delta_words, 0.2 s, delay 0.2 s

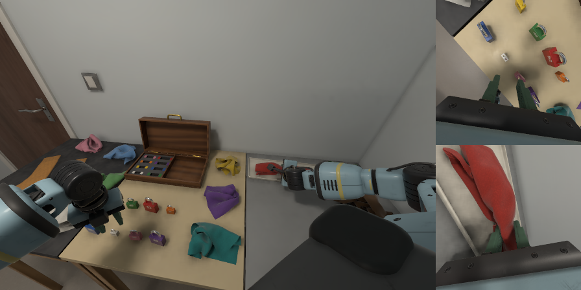R 322 549 591, 17 54 83, 11 -84 53, 24. L -320 473 267, -6 100 7, 85 1 52, 36. Base. Head -31 34. Camera 1401, 0 57 82, 100 0 0

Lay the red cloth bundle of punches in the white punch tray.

R up 2 away 1 tipaway 0 open 15 L right 0 B500500500
